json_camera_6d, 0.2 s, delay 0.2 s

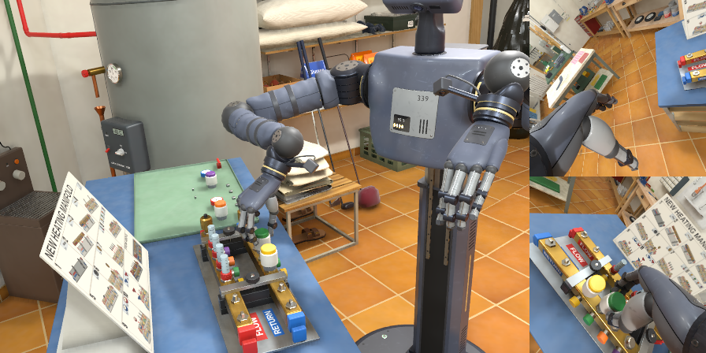R -8 135 1156, 7 92 38, -80 28 -53, 32, tips 15 22 124, 24 69 125, 6 69 125, -10 42 56, -22 42 51. L 319 47 816, 8 92 38, 70 -32 64, 96, tips 15 12 123, 21 -106 124, 4 -106 125, -13 -107 122, -28 -104 102. Base. Camera 682, -8 -92 -38
{"right": {"position": [-0.008, 0.135, 1.156], "rotation": [0.595, 0.261, -0.760, -0.800, 0.279, -0.531], "gripper": 0.032, "thumb": [0.015, 0.022, 0.124], "index": [0.024, 0.069, 0.125], "middle": [0.006, 0.069, 0.125], "ring": [-0.010, 0.042, 0.056], "little": [-0.022, 0.042, 0.051]}, "left": {"position": [0.319, 0.047, 0.816], "rotation": [-0.712, -0.214, 0.669, 0.698, -0.319, 0.641], "gripper": 0.096, "thumb": [0.015, 0.012, 0.123], "index": [0.021, -0.106, 0.124], "middle": [0.004, -0.106, 0.125], "ring": [-0.013, -0.107, 0.122], "little": [-0.028, -0.104, 0.102]}, "base": [0.000, 0.000, 0.000]}

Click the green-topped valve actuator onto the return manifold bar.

{"right": {"position": [-0.008, 0.143, 1.160], "rotation": [0.594, 0.255, -0.763, -0.800, 0.282, -0.529], "gripper": 0.017, "thumb": [0.016, 0.040, 0.120], "index": [0.023, 0.061, 0.123], "middle": [0.006, 0.062, 0.123], "ring": [-0.010, 0.042, 0.056], "little": [-0.022, 0.042, 0.051]}, "left": {"position": [0.319, 0.047, 0.816], "rotation": [-0.712, -0.213, 0.669, 0.698, -0.319, 0.641], "gripper": 0.096, "thumb": [0.015, 0.012, 0.123], "index": [0.021, -0.106, 0.124], "middle": [0.004, -0.106, 0.125], "ring": [-0.013, -0.107, 0.122], "little": [-0.028, -0.104, 0.102]}, "base": [0.000, 0.000, 0.000]}
